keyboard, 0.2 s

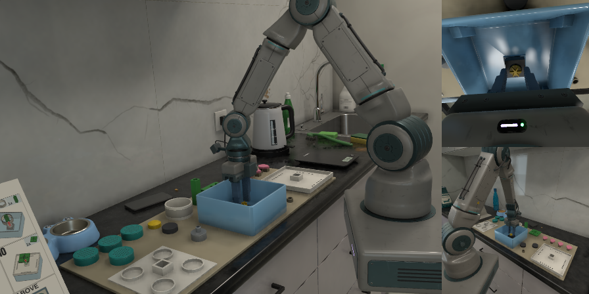R 29 443 1111, 1 100 -1, 59 0 80, 35. Base. Camera 506, -2 25 97, 100 7 0

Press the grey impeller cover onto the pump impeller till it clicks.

> a8 r27 s8
